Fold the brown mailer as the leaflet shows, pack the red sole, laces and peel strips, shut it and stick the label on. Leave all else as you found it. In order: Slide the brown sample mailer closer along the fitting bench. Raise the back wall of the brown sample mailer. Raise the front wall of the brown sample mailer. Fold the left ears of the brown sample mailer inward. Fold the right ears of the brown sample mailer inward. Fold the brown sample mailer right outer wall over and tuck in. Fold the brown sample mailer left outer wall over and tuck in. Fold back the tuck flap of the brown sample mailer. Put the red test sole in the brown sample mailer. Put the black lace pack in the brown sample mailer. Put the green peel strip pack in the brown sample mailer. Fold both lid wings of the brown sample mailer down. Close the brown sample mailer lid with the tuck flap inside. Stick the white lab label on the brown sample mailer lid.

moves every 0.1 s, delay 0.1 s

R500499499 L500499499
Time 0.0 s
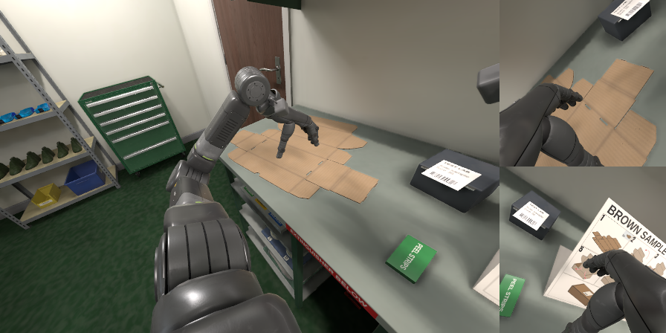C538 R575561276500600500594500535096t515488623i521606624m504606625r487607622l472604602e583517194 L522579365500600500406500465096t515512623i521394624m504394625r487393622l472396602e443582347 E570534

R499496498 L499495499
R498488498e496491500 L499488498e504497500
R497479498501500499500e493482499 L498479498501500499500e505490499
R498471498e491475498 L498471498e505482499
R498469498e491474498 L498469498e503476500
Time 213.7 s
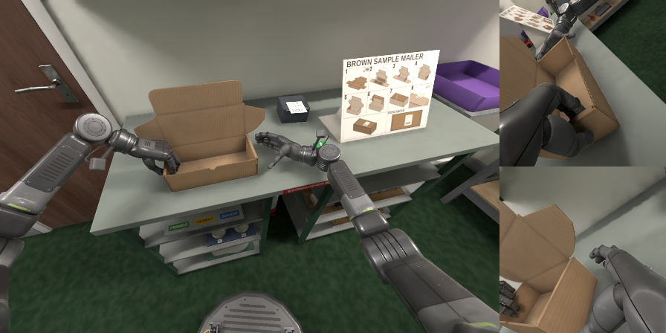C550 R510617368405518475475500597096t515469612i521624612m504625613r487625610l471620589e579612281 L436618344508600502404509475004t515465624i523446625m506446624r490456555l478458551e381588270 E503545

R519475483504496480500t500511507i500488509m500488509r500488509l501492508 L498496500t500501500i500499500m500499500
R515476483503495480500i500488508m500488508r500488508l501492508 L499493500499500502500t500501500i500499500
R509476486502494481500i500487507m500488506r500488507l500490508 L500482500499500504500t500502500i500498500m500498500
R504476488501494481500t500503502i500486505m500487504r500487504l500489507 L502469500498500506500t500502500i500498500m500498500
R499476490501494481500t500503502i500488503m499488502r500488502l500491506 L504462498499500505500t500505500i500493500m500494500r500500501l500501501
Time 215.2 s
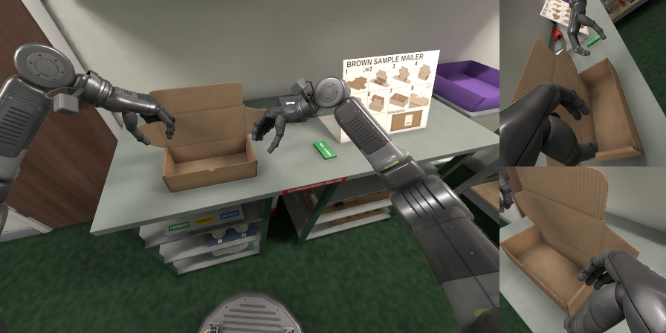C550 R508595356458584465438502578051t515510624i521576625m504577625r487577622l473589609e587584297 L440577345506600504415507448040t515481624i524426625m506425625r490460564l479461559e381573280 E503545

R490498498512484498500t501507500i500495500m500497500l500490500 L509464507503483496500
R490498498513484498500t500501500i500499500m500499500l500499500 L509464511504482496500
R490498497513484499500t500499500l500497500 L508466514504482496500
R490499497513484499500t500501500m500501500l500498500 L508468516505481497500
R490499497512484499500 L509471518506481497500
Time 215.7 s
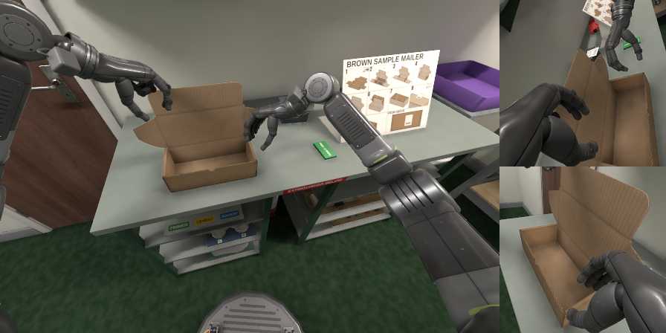C550 R503595356469591473419490558042t515517624i521574625m504574625r487575622l472579609e582583300 L444561351510599512435516426040t515481624i524426625m506425625r490460566l479461560e384567286 E503545

R490498498512483498500 L509475518507481498500
R490498498512484498500 L509480518508481499500
R490498497513484498500 L509486518508481500500
R490499497513484498500 L510492517509481501500
R490500497512483498500 L511497517510482503500
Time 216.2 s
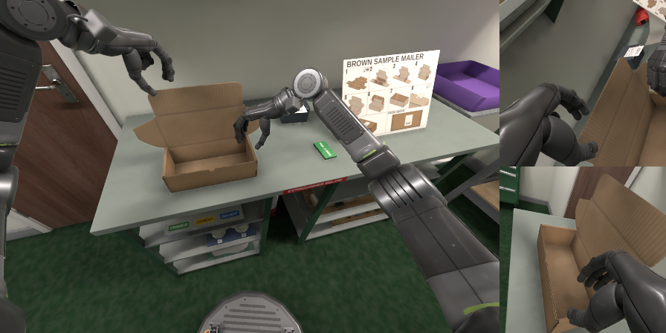C550 R498595356478597486406483531040t515519624i521574625m504574625r487575622l472577609e577581302 L448551361507596526462527412040t515481624i524426625m506425625r490460566l479461560e390563292 E503545

R488501497511483498500 L511501516510482504500
R486504498510483497500 L510503516510482505500
R482508498510483496500 L509503515509483504500
R477515499508483494500 L507501509506489503500
R473521499505483492500 L504500503
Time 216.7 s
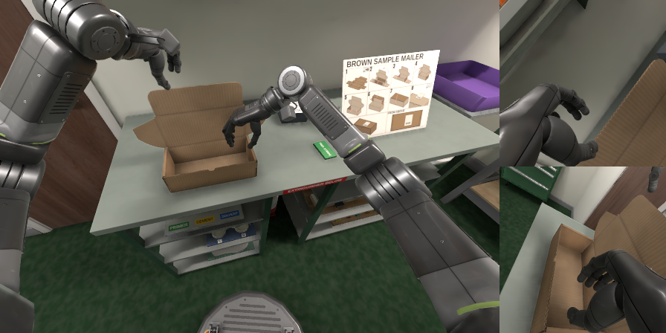C550 R491598356486599498401486499040t515519624i521574625m504574625r487575622l472577609e567579305 L451552369491591540486539409040t515481624i524426625m506425625r490460566l479461560e396564298 E503545

R469529499503483490500e457486507 L501499499501499501500
R469538499502485490500e456483506
R477547500501490493500e467489502
R489550500501495497500e481499500
R498540500e492504499
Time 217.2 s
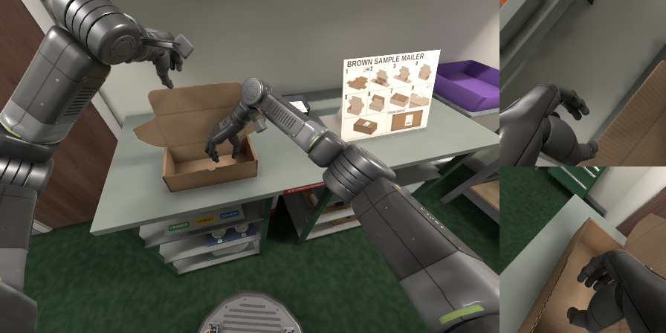C550 R479616356500600500403500476040t515519624i521574625m504574625r487575622l472577609e551573306 L452552370489590541488540409040t515481624i524426625m506425625r490460566l479461560e397563298 E503545

R501526499e496504499
R501515499e497502500
R500512498e497503499
R500508499e497502500 L500499499
hold
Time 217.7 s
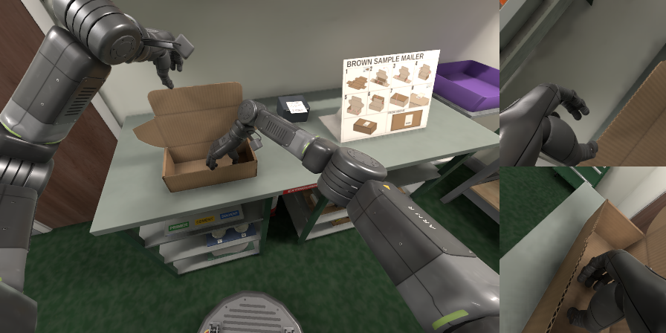C550 R478626356500600500403500475041t516518624i521573625m504574625r487575622l472577609e549574306 L452552370489590541488540409040t515481624i524426625m506425625r490460566l479461560e397563298 E503545

Rt499502500
Ri500501500
Rt499503500
Ri499502501
L501500499t500497500i500502500m500503500
Rt498504500 L500509499499500499500t500495500i500504500m500505500
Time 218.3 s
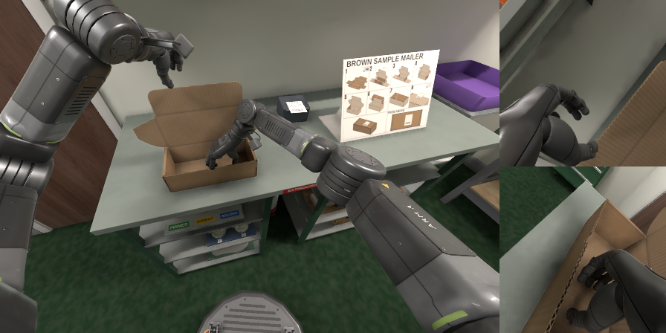C549 R478626357500600500403500475041t516518624i521573625m504574625r487575622l472577609e549574307 L451552370489590541488540409040t515481624i524426625m506426625r490460566l479461560e397564298 E503545

L499519499498500499500i500504500
Ri500503501 L499526499497500499500t500496500i500504500m500505500
L498526499497500500500t500496500i500504500m500505500
L499516499498500500500t500496500i500504500m500505500e495505495
Rt499504499i500503500 L500506499t500496500i500504500m500505500
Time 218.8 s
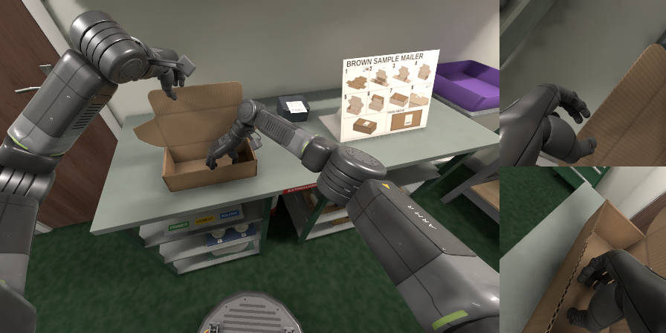C549 R478626357500600500403500475040t515518625i521573626m504574625r487575622l472577609e549574307 L451562370490592538488537408026t515474624i524433625m506434625r490460566l479461560e394569296 E503545

Ri500504500 Lt500496500i500504500m500505500
Rt498505499 Lt500496500i500504500m500505500
Rt498505500 L501499500t500496500i500504500m500505500
Lt500496500i500504500m500505500
Lt500496500i500504500m500505500
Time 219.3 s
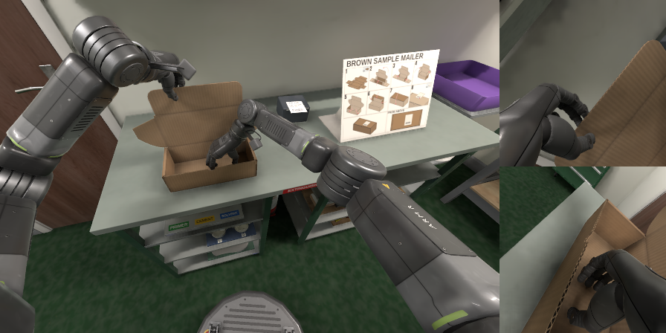C549 R478626357500600500403500475040t515519624i521574625m504574625r487575622l472577609e549574307 L451562370490592538488536408013t515468624i524439625m506441625r490460566l479461560e394568296 E503545

Lt500496500i500504500m500505500
Lt500495500i500504500m500505500
Lt500495500i500505500m500505500
Lt500495500i500505500
Lt500497499i500501499m500501499
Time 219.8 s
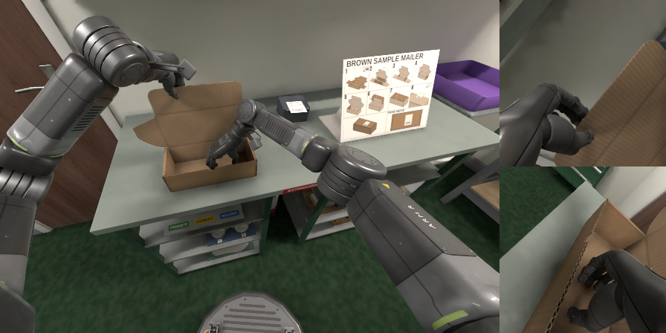C549 R478626357500600500403500475040t515519625i521574625m504574625r487575622l472577609e549574307 L451562370490592538488537408003t515464625i524444626m506449626r490460566l479461560e394568296 E503545

Lt501491497i499504498m500503498r500500499l500500498
Lt501485494i498507497m499505496r500500497l500500497
Lt501483493i498508497m499506496
L502500496503500501500i498509497m499507497r500500497l501500497
L503502489508500502500t501485494r500500497
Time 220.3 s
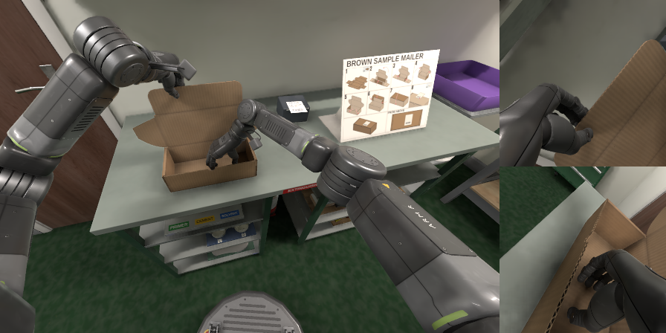C550 R478626357500600500403500475040t515519625i521574625m504574625r487575622l472577609e549574307 L451563370490592538488537408000t515461624i523444625m505449624r490460563l479461557e394568295 E503545

L502505493509500502500l501499498
Ri499503500 L499508509504500501500r500500497l500500498
Ri499503500 L495512523499500500500
Ri500503501 L494515528t501487495i498510496m500507496r500499497l500500498
L496518521502501501500
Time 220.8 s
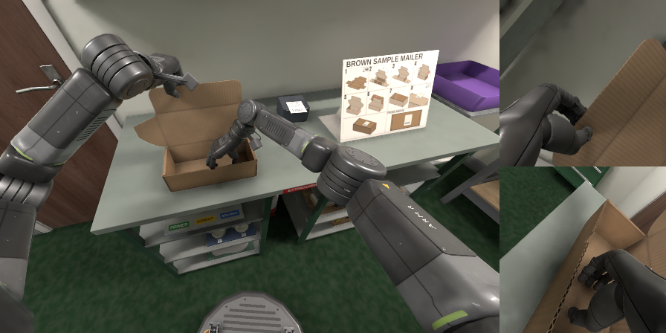C549 R478626357500600501403500475040t514520624i520575625m504574625r487575622l472577609e549574307 L449564374489589545488544411000t516459623i523442626m505449625r491460559l479461554e393571295 E503545

L499522509509501503500t500489497l500499498
L502525498515500505500t501488496i499511497r499499498
L503527493517500506500
Rt500502499 L503527492518500506500
L503527494518501506500r500498499l500499499e490522479
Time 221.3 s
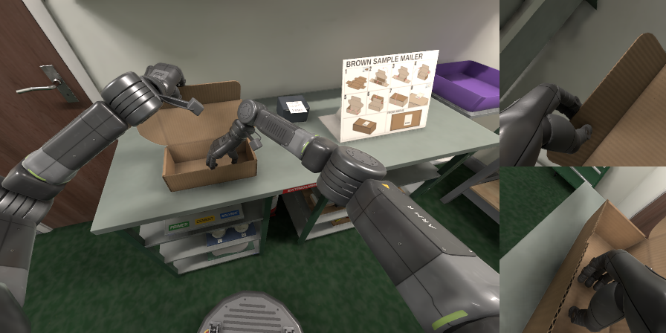C549 R478626357500600501403500475039t514521624i520574626m504574625r487575622l472577609e549574307 L449569375484574565485563424000t517456622i524441626m506447626r490458556l479460552e390579289 E503545

L503528495518501505500e492522479
Rt501500500 L503530495518500505500
L503531496517500505500
Rt501499500i501504500 L503531497517500506500
Rt501498500 L502529499517500506500
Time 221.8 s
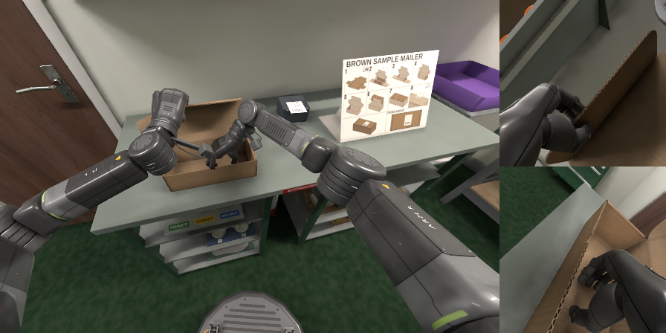C549 R478626357499600500403499475037t514522624i521573625m504574625r487575622l472577609e549574307 L450577372479548585479583448000t518457623i524440627m506446626r490457556l478459551e388590279 E503545

Rt501498501i501505501 L501530501517500505500t499488495i498511496m500509496
Rt501497501 L501531503517500505500
Ri501505501 L501533504517500505500
Rt501496501 L502529503512501504500i498513495m500513494
Rt501495501 L503522502505501503500
